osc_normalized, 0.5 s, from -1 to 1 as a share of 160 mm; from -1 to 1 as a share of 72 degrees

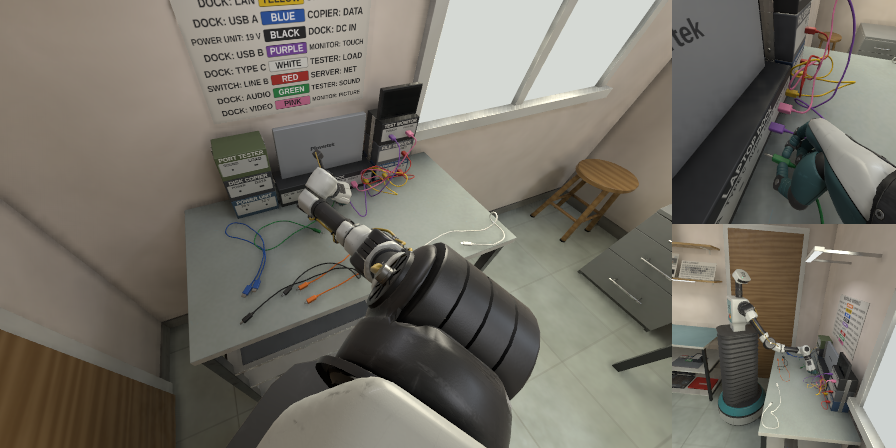R 449 -660 831, 51 -15 -85, -55 -82 -18, 0, tips 18 35 107, 19 55 107, 7 45 63, -10 42 56, -22 42 51. Base. Head -56 48. Camera 42 -71 1496, 36 -55 -75, -83 -56 1

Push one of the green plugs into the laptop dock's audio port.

[0.001, -0.007, -0.010, 0.000, 0.000, 0.000, 0.99, 0.000, 0.000, 0.000, 0.000, 0.000, 0.000, 0.000, 0.000, 0.000, 0.000, 0.000, 0.000, 0.000, 0.000, 0.000, 0.000, 0.000, 0.000, 0.000, 0.000]
